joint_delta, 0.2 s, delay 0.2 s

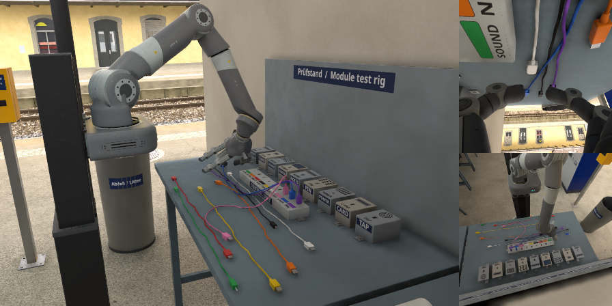R joints -25 54 -19 110 -82 -61 -41, 523 241 58, -7 59 -80, -100 -1 8, 28, tips 0 -27 158, 30 124 157, 0 25 160, -30 125 157. Torso joints 908. Base. Camera -35 -1163 554, 35 89 -28, 93 -38 -3

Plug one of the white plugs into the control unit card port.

R503547519477529521479499t500500500i500500500m500501500r500500500 B500500500
